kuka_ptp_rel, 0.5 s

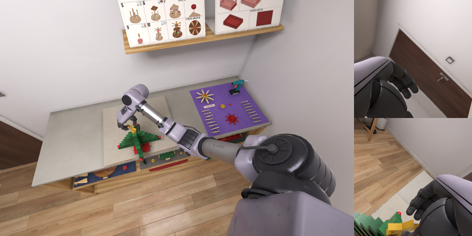R joints 34 10 78 40 -92 -54, 604 -260 318, 1 -2 -100, 52 85 -1, 26, tips 14 26 124, 22 67 125, 5 68 125, -11 40 66, -27 38 60. L joints -14 9 135 0 -40 0, 478 295 445, 69 8 -72, -73 12 -68, 42, tips 15 -18 124, 23 -76 125, 5 -75 125, -13 -76 122, -34 -76 109. Torso joints 745. Base. Head -60 58. Camera 194 -60 994, 27 -46 -84, -87 -50 0

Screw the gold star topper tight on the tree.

R: PTP_REL {A1 7.53, A2 -0.41, A3 -15.81, A4 2.84, A5 -5.46, A6 -21.85}
R: GRIP(17.9)
R: SET_thumb({thumb_x 0.4, thumb_y 3.5, thumb_z 0.7})
R: SET_index({index_x -0.4, index_y -3.4, index_z 0.8})
R: SET_middle({middle_x 0.0, middle_y -4.3, middle_z 0.6})
L: PTP_REL {A1 0.00, A2 -0.05, A3 0.00, A4 0.01, A5 0.00, A6 -0.05}
